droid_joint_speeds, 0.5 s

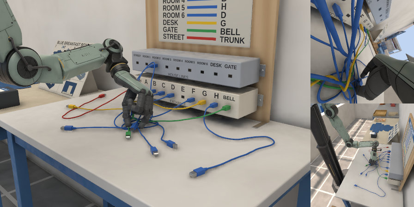R joints 14 13 83 -46 -107 62, 453 -243 26, -42 -2 -91, -6 -100 5, 15, tips 19 32 149, 20 81 150, 8 52 89, -13 49 80. Torso joints 757. Base. Camera -422 -690 366, 88 38 -27, 39 -92 -2

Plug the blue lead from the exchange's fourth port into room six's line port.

[0.00, 0.00, 0.00, 0.00, 0.00, 0.00, 0.91, 0.000, 0.008, 0.000, 0.001, -0.006, 0.000, 0.000, 0.000, 0.000, 0.000, 0.000, 0.000, 0.000, 0.000, 0.000, 0.000]
